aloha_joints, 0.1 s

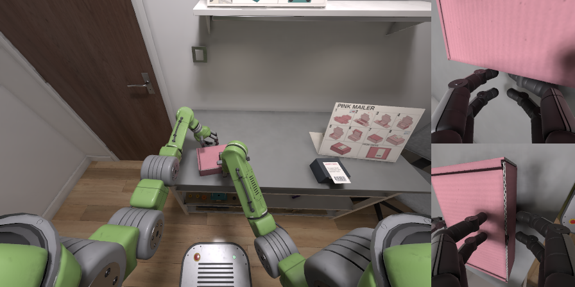R joints -22 -25 62 82 36 -120 -128, 496 -50 65, 37 7 -93, -91 -15 -38, 43, tips 18 -31 146, 18 28 146, -18 28 146, -18 -35 146. L joints -5 31 43 17 65 -104 -43, 654 13 51, 3 -53 -85, -15 84 -53, 14, tips 19 15 146, 18 -15 147, -18 -15 146, -18 14 146. Torso joints 662. Base. Head 0 50. Camera 111 0 704, 64 0 -77, 0 -100 0
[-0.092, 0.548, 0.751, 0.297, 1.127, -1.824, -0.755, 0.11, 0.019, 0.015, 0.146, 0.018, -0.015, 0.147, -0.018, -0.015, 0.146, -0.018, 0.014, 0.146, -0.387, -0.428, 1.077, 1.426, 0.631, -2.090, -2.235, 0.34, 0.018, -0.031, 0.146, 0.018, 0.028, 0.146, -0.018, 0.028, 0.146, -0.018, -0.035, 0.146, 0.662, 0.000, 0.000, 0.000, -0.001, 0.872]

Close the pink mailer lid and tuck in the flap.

[-0.092, 0.549, 0.751, 0.297, 1.127, -1.824, -0.755, 0.11, 0.019, 0.015, 0.146, 0.018, -0.015, 0.147, -0.018, -0.015, 0.147, -0.018, 0.015, 0.146, -0.387, -0.427, 1.076, 1.422, 0.632, -2.092, -2.234, 0.24, 0.018, -0.025, 0.145, 0.018, 0.022, 0.145, -0.018, 0.022, 0.145, -0.018, -0.021, 0.145, 0.662, 0.000, 0.000, 0.000, -0.001, 0.872]
